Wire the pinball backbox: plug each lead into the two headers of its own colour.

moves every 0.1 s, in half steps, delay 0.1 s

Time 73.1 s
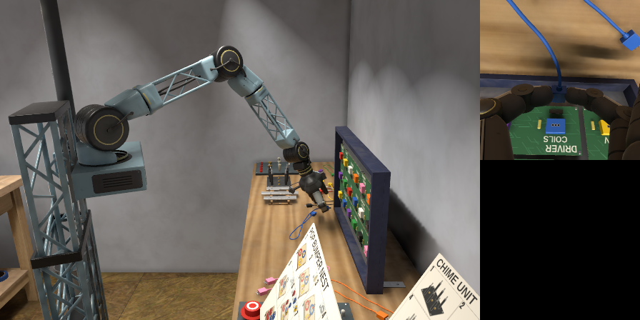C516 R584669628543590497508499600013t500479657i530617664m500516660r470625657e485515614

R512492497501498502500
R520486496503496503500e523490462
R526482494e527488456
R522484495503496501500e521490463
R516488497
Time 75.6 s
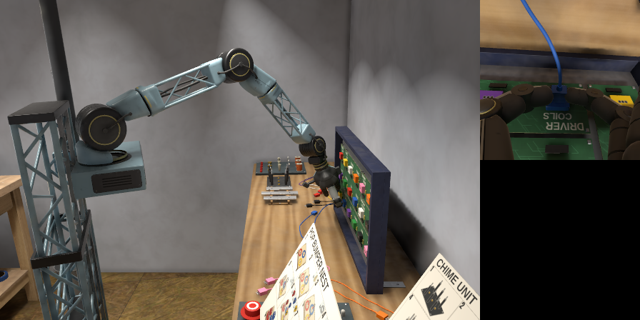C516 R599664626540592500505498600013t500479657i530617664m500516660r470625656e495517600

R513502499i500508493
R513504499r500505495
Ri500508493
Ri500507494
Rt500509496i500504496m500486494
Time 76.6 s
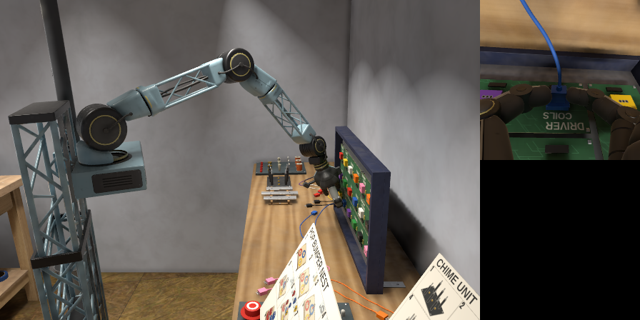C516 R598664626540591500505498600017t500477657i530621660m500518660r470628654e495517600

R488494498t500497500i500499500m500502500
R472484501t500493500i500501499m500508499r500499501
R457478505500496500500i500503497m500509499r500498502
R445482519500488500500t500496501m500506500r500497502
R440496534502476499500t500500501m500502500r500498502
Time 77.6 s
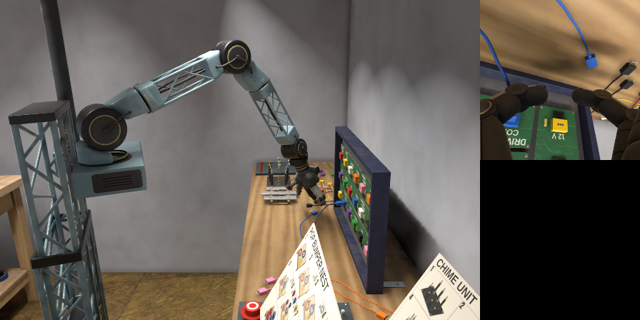C516 R576668645537591519460497592030t500472658i530623659m500526660r470625656e494510597

R482548549505440502500
R499546533505444502500
R512540523505450502500
R514526512504464500500
R510514504504480500500
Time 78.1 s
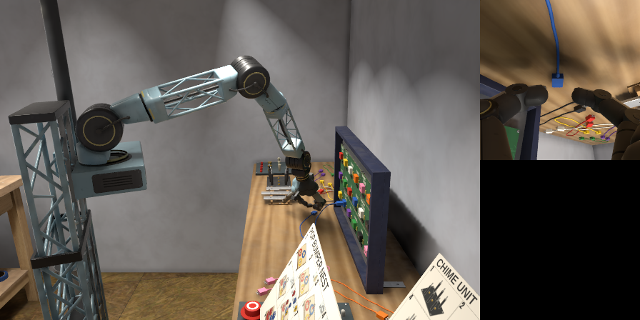C516 R575679653524591535424495565030t500472658i530625657m500525660r470625656e509528572

hold
hold
hold
R500502500
R501502502500498500500
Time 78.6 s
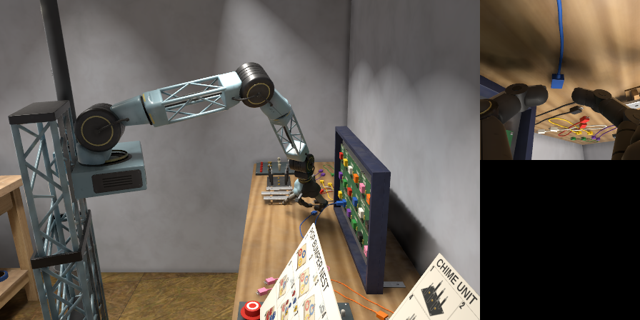C516 R575680654522590537422494563030t500472658i530625657m500525660r470625656e510531569

R503508503
R509514505500500500500
R511520511
R512522512
R510522509
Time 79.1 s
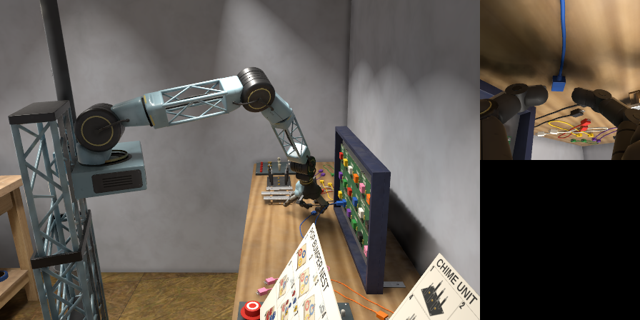C516 R577683656522590537422494562030t500472658i530625657m500525660r470625656e511536569

R507520506
R504514505
R500512504
hold
hold
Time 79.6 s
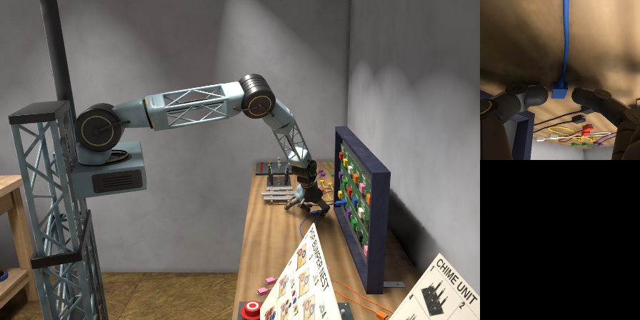C516 R578687657522590537422494562030t500472658i530625657m500525660r470625656e511541570

hold
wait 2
R500502500
hold
R500504500
hold
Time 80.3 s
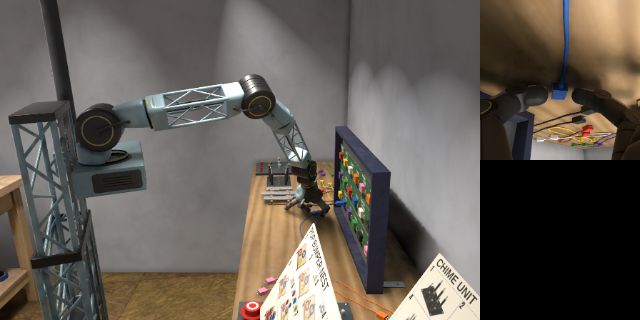C516 R578687657522590537422494562030t500472658i530625657m500525660r470625656e511541571

R499504498
hold
R499504498
R500504500
R500504500
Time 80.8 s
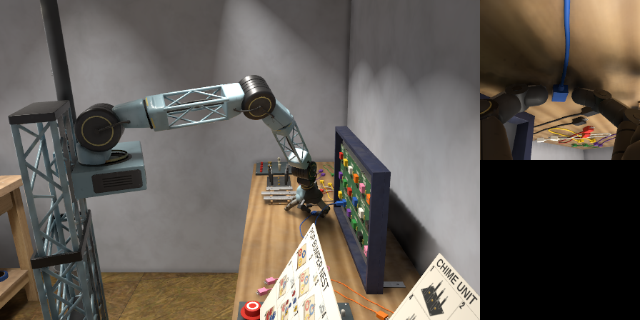C516 R578688657522590537422494562029t500473657i530625657m500525660r470625656e512542571

R500500500
hold
Rt500500501
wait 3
Rt500502500m500498500
Rt500505500m500495500
hold
Rm500495500
Rt500503500m500495500
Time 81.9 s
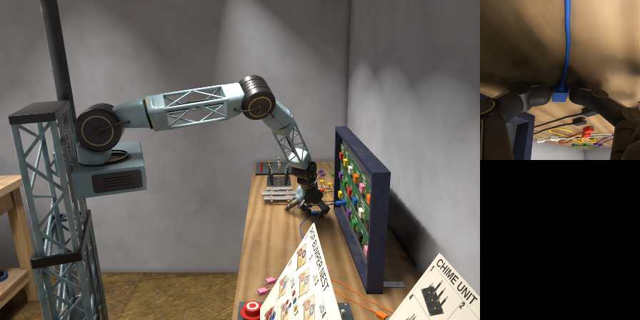C516 R578688657522590537422494562020t500477658i530625657m500521660r470625656e512542571

Rm500495500
Rt500503500m500499500
Rt500500499i500499501m500498499r500498501
R500500500t500501498i500494505m500496497r500495504
Rt500500499i500493506m500496498r500493506
Rt500501499i500492506m500497499r500492506
Ri500492506r500492506
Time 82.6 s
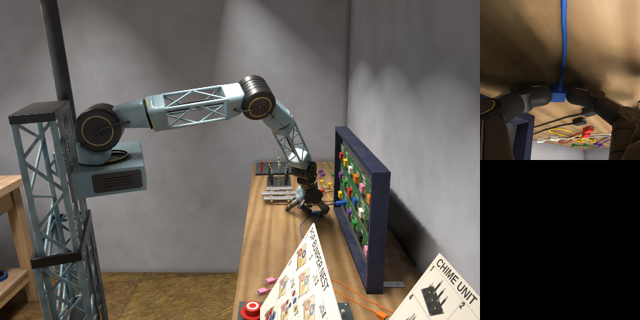C516 R578688657522590537422494562017t500478657i530621660m500518659r470620661e512542570

R500500500500500500500t500502499i500492506m500497499r500492506
Ri500493505m500496499r500493505
Rt500503499i500492506r500493505
Rt500505499m500493497r500494504
R499496498t500508497i500492505m500488494r500494503
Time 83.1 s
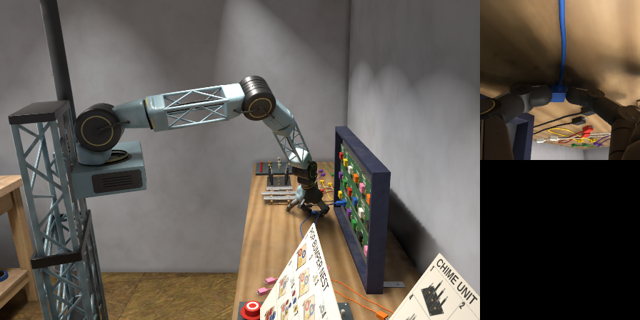C516 R578688657521590537422493562016t500478657i530617663m500517660r470609669e512542569

R498488494t500509496i500492505m500485492r500494503
R496472486499502498500i500492505r500494503
R493458473499508498500t500510496i500492505m500484492r500493504
R486448452499516498500t500508497i500493504m500488494r500493504
R481446430497524499500t500506498i500493504m500491496r500494503
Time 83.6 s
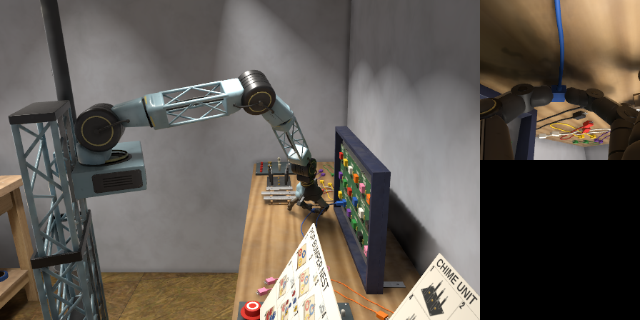C516 R577682653523590536424493565014t500479658i530607669m500516659r470599674e510530569

R479448413497530499500t500507497i500494504m500489495
R479448403497534499500t500508496i500495503m500487493
R479448398497536499500t500509495i500494503m500485492
R481448397496538500500t500510495i500494503m500484491
R485450398496538500500
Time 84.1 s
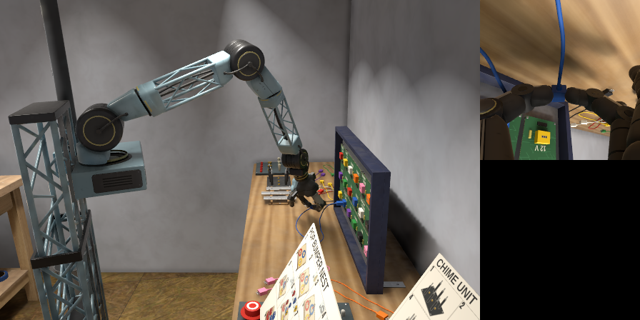C516 R572668630533590528445495583014t500479658i530598674m500516660r470595676e499504577

R493450401496536500500
R503450399496536502500
R513452397496538502500
R517452397496538500500
R520452403496536500500
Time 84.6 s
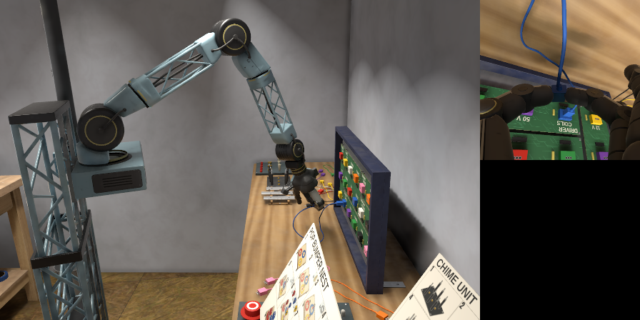C516 R572655603540590514475496597014t500479658i530595676m500516660r470595676e491490578

R522450404496536500500
R525456405496534502500
R529462420498528501500
R536474441498520501500t500509495i500499501m500485492
R543484469498512501500t500508496m500487493r500499500
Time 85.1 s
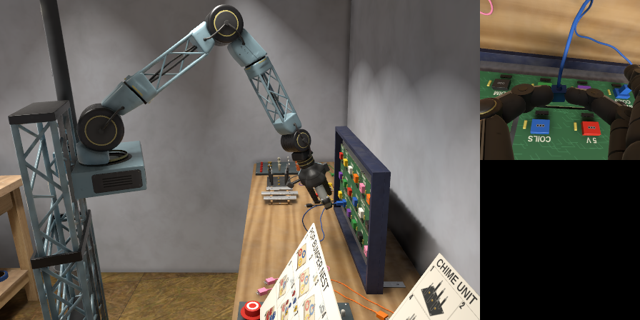C516 R578644580542591501503498600014t500479658i530595676m500516660r470595676e488483574

R542494487t500505498i500498501m500492496r500498501
R529498496t500504498i500499500m500493497r500499500
R514500498
R506500500499500498500r500501500
hold
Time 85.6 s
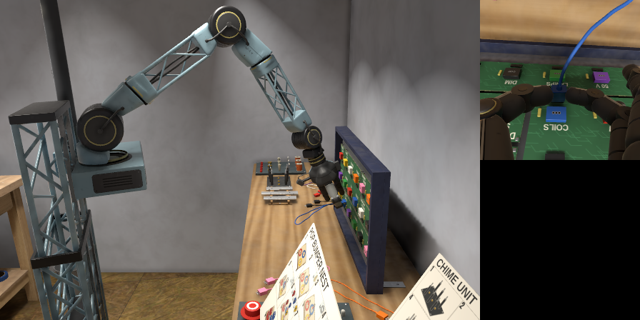C516 R586643577542591498507499600015t500479658i530593677m500517660r470593677e490485572

hold
hold
hold
hold
hold
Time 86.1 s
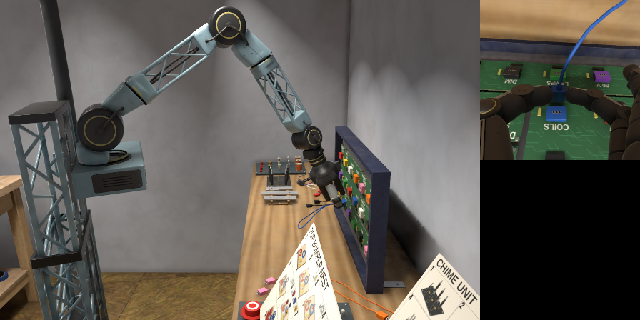C516 R586643577542591498507499600015t500479658i530594677m500517660r470595677e490485572

hold
hold
Rt500507496i500504498m500487493r500503498
Rt500511495m500482490
Ri500502499r500501499
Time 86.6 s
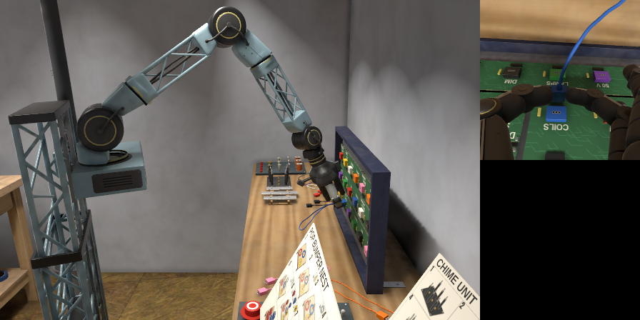C516 R586643577542591498507499600014t500479658i530595676m500517660r470596676e490485573

Rm500482490
Rt500511494i500498501r500498501
hold
hold
hold
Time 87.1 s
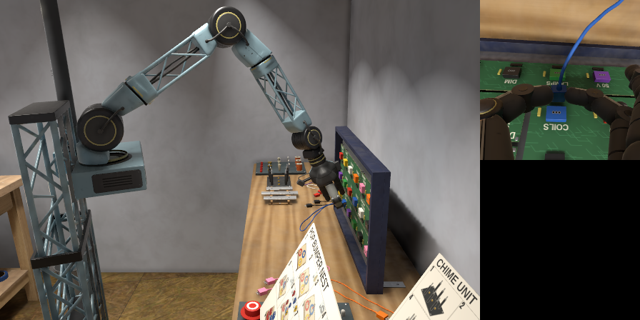C516 R586643577542591498507499600013t500479658i530595676m500516660r470595676e490485573

Ri500508496r500508496
Ri500519489r500520488
Ri500522487r500522487
Ri500520486r500520486
Ri500514489r500514489
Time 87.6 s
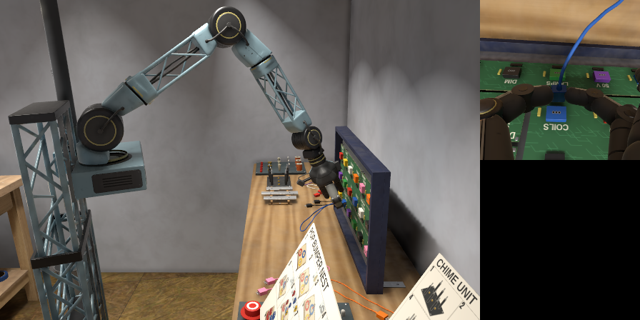C516 R586643577542591498507499600013t500479658i530614665m500516660r470614665e490485573

Ri500510492r500510492
hold
hold
hold
R514492496505500502500
